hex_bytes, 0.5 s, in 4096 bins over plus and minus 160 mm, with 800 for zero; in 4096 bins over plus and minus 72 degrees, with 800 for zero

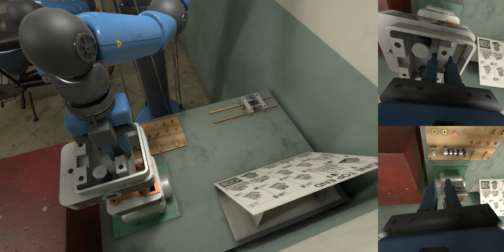R -332 445 388, 22 91 -36, 86 0 52, 21. L -140 359 172, 5 99 -14, 95 0 31, 19. Base. Camera 714, 0 84 54, 100 -1 0

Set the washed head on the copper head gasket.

800800800800800800C7381F8028F2800800800FED800800800
